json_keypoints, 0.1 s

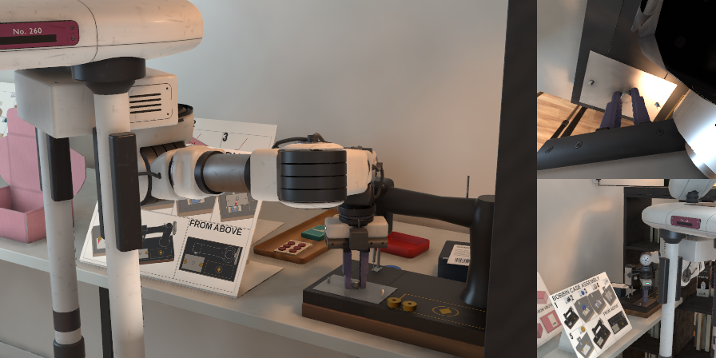R 587 -108 922, 1 0 -100, 87 -49 1, 17. Base. Camera -306 -1258 1505, 50 82 -26, 85 -52 0
{"arm": {"points": [586.6, -108.2, 1042.1, 571.4, -99.4, 922.0, 603.4, -117.5, 922.2]}, "base": [0.0, 0.0, 0.000]}

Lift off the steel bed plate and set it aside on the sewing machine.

{"arm": {"points": [587.1, -111.4, 1061.9, 579.3, -106.8, 941.8, 596.7, -116.6, 942.0]}, "base": [-0.1, 0.0, 0.000]}
